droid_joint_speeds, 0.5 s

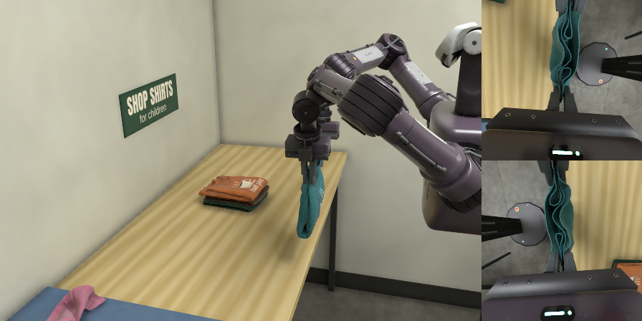R joints 136 31 -111 109 -71 41 81, 427 -66 1059, -1 16 -99, 100 0 -1, 7. L joints 136 30 -110 108 -71 41 80, 428 63 1060, -1 -17 -99, -100 1 1, 7. Torso joints 651. Base. Camera 218 1198 1539, 31 -88 -35, -95 -32 -4

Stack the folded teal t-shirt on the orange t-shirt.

[0.00, -0.01, 0.01, 0.01, 0.00, 0.00, 0.01, 0.95, 0.00, 0.01, 0.00, 0.01, 0.00, 0.00, 0.00, 0.96, 0.000, 0.179, -0.199, -0.035]
